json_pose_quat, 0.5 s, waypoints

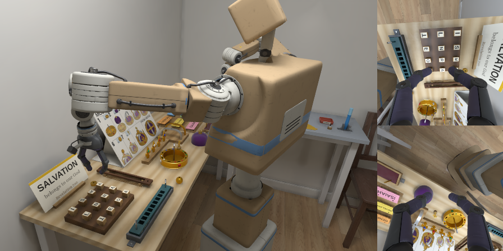R 323 -280 220, 0 0 -100, -77 63 0, 34, tips 0 -26 146, 0 25 147. L 368 455 197, 1 -6 -100, 93 36 -1, 34, tips 0 25 146, 0 -25 146. Base. Camera -356 808 725, 59 -69 -42, -75 -66 4
{"right": {"position": [0.323, -0.280, 0.220], "rotation": [0.000, -0.428, 0.904, -0.002], "gripper": 0.034, "thumb": [0.000, -0.026, 0.146], "index": [0.000, 0.025, 0.147]}, "left": {"position": [0.368, 0.455, 0.197], "rotation": [0.019, 0.564, 0.825, -0.021], "gripper": 0.034, "thumb": [0.000, 0.025, 0.146], "index": [0.000, -0.025, 0.146]}, "base": [0.000, 0.000, 0.000]}

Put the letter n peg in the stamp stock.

{"right": {"position": [0.323, -0.280, 0.219], "rotation": [0.001, -0.428, 0.904, -0.002]}, "left": {"position": [0.369, 0.466, 0.199], "rotation": [0.002, 0.560, 0.829, 0.000], "index": [0.000, -0.025, 0.147]}}
